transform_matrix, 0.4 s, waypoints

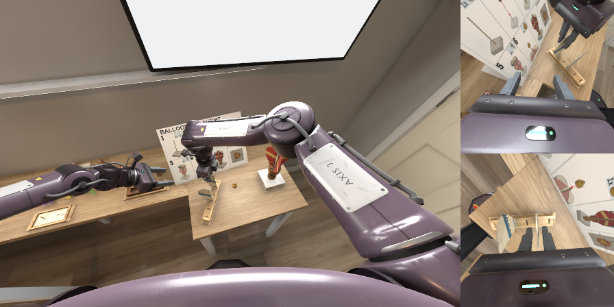R 510 73 125, -1 -4 -100, 97 -26 0, 20. L 491 248 177, 41 -59 -69, -82 -57 0, 68. Base. Camera 134 0 733, 64 -4 -76, -5 -100 0
right matrix: 0.259 0.966 -0.014 0.510 0.965 -0.260 -0.039 0.073 -0.041 -0.003 -0.999 0.125; gripper: 0.020
left matrix: 0.398 -0.819 0.413 0.491 -0.563 -0.573 -0.595 0.248 0.724 0.004 -0.690 0.177; gripper: 0.068
base: 0.000 0.000 0.000

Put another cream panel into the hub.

right matrix: 0.259 0.966 -0.011 0.509 0.965 -0.259 -0.038 0.072 -0.039 0.000 -0.999 0.116; gripper: 0.000
left matrix: 0.397 -0.819 0.413 0.490 -0.563 -0.573 -0.595 0.248 0.725 0.004 -0.689 0.177
